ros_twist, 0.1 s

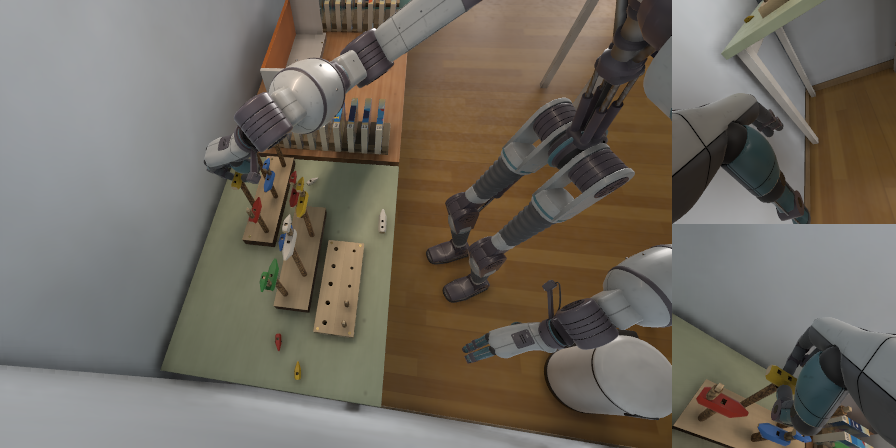R 770 -146 960, 0 -14 -99, 88 -47 6, 7, tips 24 37 133, 27 74 135, 9 55 79. L 249 382 652, 0 0 -100, -100 0 0, 119, tips 21 14 152, 30 -130 154, 6 -130 154. Base. Camera 621 402 1627, -6 -46 -89, -96 28 -8

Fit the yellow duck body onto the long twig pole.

right_twist: {linear: {x: 0.001, y: -0.001, z: -0.024}, angular: {x: 0.00, y: 0.00, z: 0.00}}
right_gripper: {position: 0.000}
right_thumb: {thumb_x: 0.000, thumb_y: 0.000, thumb_z: 0.000}
right_index: {index_x: 0.000, index_y: 0.000, index_z: 0.000}
right_middle: {middle_x: 0.000, middle_y: 0.000, middle_z: 0.000}
left_twist: {linear: {x: 0.000, y: 0.000, z: 0.000}, angular: {x: 0.00, y: 0.00, z: 0.00}}
left_gripper: {position: 0.119}
left_thumb: {thumb_x: 0.000, thumb_y: 0.000, thumb_z: 0.000}
left_index: {index_x: 0.000, index_y: 0.000, index_z: 0.000}
left_middle: {middle_x: 0.000, middle_y: 0.000, middle_z: 0.000}
cmd_vel: {linear: {x: 0.000, y: 0.000}, angular: {z: 0.00}}
